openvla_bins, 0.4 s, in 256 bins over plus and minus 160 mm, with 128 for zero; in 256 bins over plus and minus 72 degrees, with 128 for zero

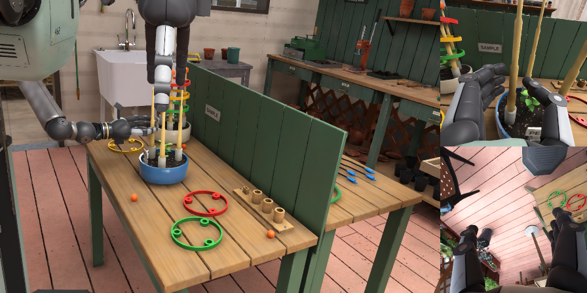R -81 -89 530, -10 92 38, -9 -39 92, 126, tips 0 -75 145, 23 74 147, 0 74 147, -23 74 147. L -254 -71 1333, 86 -10 49, 50 36 -79, 29, tips 0 25 145, 23 -22 147, 0 -23 147, -23 -23 146. Base. Camera 1363, 10 -92 -38

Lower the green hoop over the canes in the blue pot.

128 128 128 128 128 128 255 128 128 128 128 128 128 128 128 128 128 128 128 120 129 123 128 128 128 68 128 128 128 128 128 128 128 128 128 128 128 128 128 128 128
